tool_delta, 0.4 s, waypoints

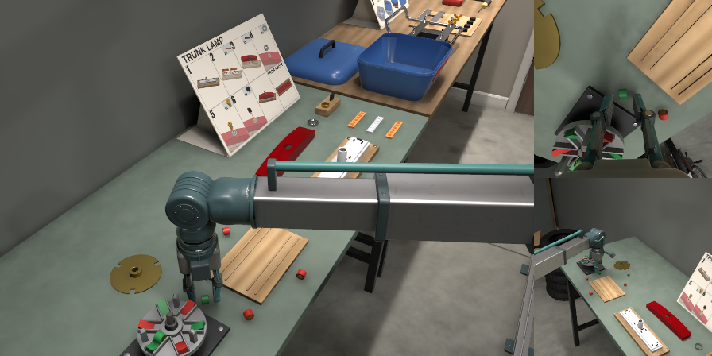R -118 688 557, 0 100 0, 98 0 18, 32. Base. Camera 721, 0 60 80, 100 0 0

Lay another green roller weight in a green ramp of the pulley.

R500501508500500499501 B500499500
